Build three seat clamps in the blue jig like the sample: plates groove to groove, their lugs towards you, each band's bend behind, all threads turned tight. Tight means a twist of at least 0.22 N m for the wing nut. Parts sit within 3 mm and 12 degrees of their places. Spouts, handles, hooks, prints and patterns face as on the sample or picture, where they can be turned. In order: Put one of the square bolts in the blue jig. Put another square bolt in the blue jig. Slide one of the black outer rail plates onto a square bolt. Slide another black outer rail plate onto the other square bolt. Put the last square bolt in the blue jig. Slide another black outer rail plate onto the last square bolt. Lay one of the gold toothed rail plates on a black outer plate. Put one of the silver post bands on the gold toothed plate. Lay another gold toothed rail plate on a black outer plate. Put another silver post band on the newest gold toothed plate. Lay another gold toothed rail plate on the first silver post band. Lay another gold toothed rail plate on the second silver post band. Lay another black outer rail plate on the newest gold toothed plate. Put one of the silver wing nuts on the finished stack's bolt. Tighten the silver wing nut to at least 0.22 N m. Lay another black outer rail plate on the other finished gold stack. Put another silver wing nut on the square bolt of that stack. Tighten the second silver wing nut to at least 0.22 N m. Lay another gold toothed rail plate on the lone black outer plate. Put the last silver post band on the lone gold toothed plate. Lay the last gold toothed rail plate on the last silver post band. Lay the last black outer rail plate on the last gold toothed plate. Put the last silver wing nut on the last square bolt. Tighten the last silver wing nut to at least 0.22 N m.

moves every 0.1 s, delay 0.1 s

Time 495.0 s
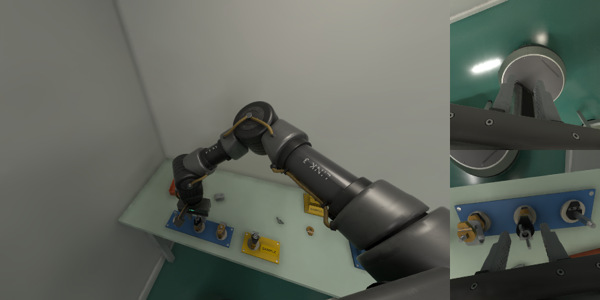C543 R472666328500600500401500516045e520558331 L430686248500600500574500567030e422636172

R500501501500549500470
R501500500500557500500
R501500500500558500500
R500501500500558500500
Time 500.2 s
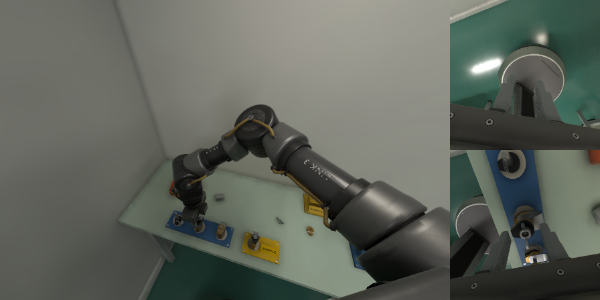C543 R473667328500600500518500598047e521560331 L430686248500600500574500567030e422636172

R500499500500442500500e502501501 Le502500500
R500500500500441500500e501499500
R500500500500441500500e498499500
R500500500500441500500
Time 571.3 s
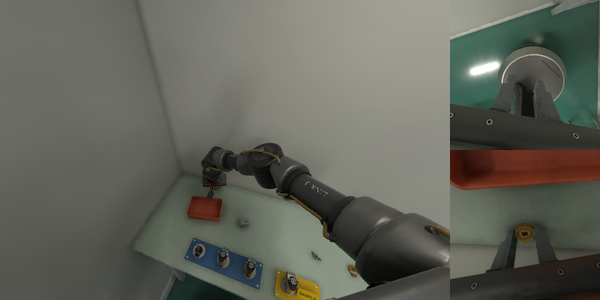C543 R487686381498595531400500494028e531588329 L430686248500600500574500567030e421636172

hold
hold
hold
R499489497500493500500
R497478490500483500500
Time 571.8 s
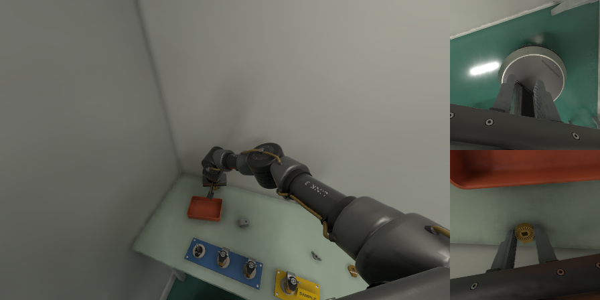C543 R487686380498595531400500493028e531587329 L430686248500600500574500567030e421636172

R493474475500468500500
R490476458500454500500
R489480449499447500500
R488483444499444500500
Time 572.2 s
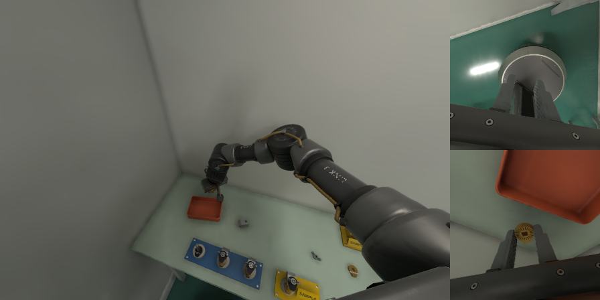C543 R484675367482595526419501442028e545577336 L430686248500600500574500567030e421636172

R488484442499443500500
R489485443499444500500
R490485443499444500500e494478502
R491485441499444500500e483476501
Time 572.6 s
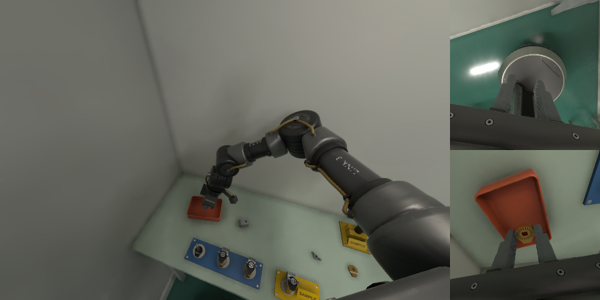C543 R479669343469595503490500400028e552568339 L430686248500600500574500567030e421636172

R492485442500444500500e476476498 Le500501500
R493485442500443500500e470476495
R493487444500445500500e461478493
R494493448499449499500e457486488
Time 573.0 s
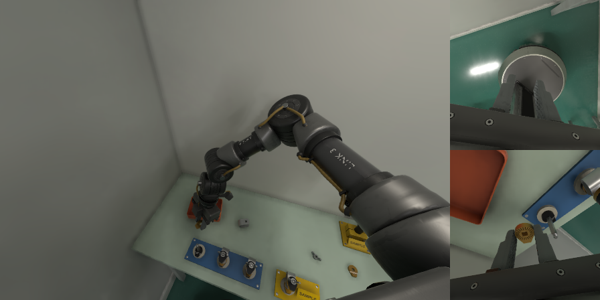C543 R476662317477595480568501427028e543557339 L430686248500600500574500567030e421636172

R497502464499463499500e465494490
R498510480500476500500e478506492
R500509492500489500500e492509496
R500503498500497500500
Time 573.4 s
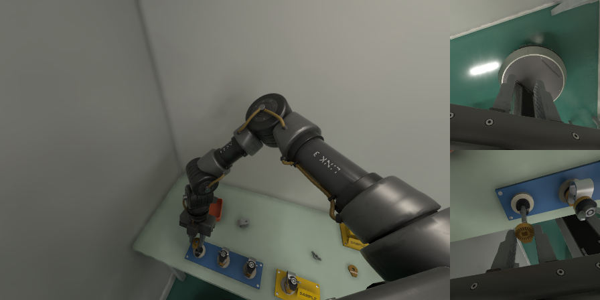C543 R475663304490595471595500468028e529555334 L430686248500600500574500567030e421636172

hold
R500500500
hold
R500502500
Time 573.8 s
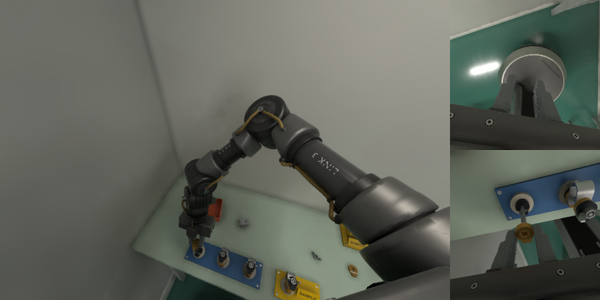C543 R475664304491595471595500469028e527556334 L430685248500600500574500567030e421636172

R500503500e502508501
R500504500e504510501
R501506500500499500500e503512501
R500508499e503512500
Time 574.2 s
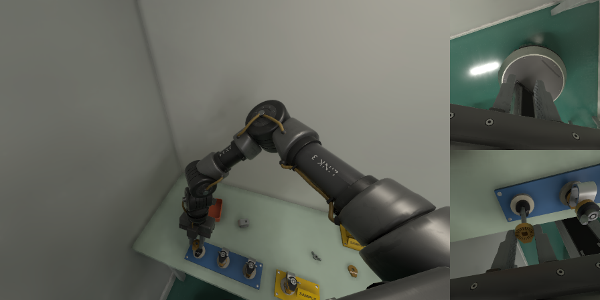C543 R475665304491595471595500469028e528559334 L430686248500600500574500567030e421635172

R500509500e500508499
R500514500e499510498
R500519499e497514497
R500522500e500521497
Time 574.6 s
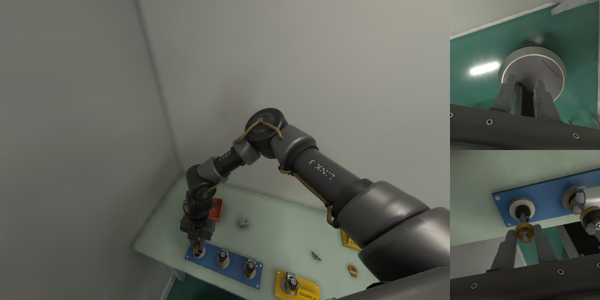C543 R475671304491595470595500470028e528564334 L430686248500600500574500567030e421636172

R500522500e503525497
R500515500
R500508500
R500505500
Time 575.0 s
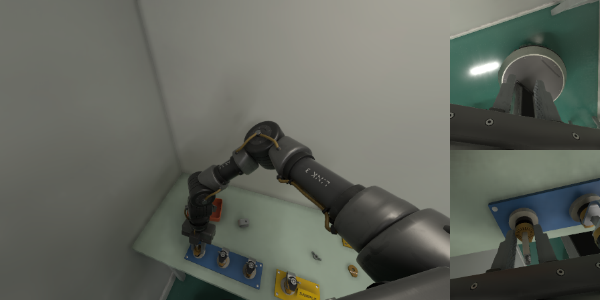C543 R475679303491595470595500470028e528572332 L430685248500600500574500567030e421636171

R500504500
hold
hold
R500500500500500500515
hold
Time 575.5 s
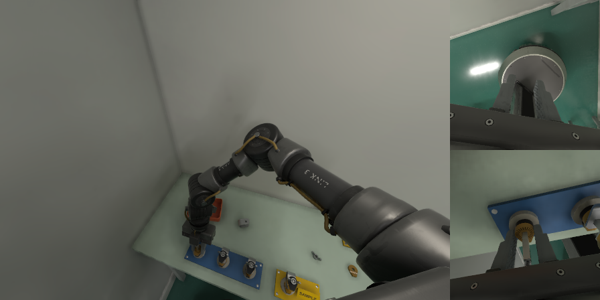C543 R475680304491595471595500470028e528574332 L430686248500600500574500567030e421636172

hold
hold
hold
hold
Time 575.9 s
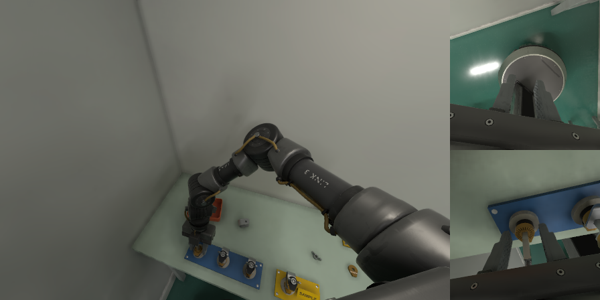C543 R475680304491595471595500470043e528574332 L430686248500600500574500567030e421636172

R501497500
R501483500
R501468500
R503462501500495500497
R508465504501487500500
